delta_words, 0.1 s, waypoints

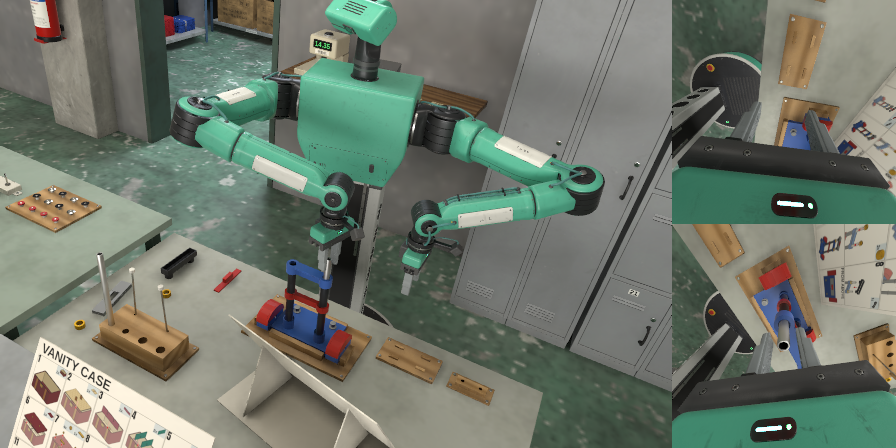R 66 832 1082, 0 100 1, -68 0 -73, 32. L 292 901 1112, -1 100 1, -46 0 -89, 60. Base. Camera 1141, 6 55 83, 99 -10 0

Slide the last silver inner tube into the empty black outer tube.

R left 3 up 22 tipnear 1 ccw 1 open 4 L right 1 away 1 tipnear 1 cw 1 tipright 1 B500500500
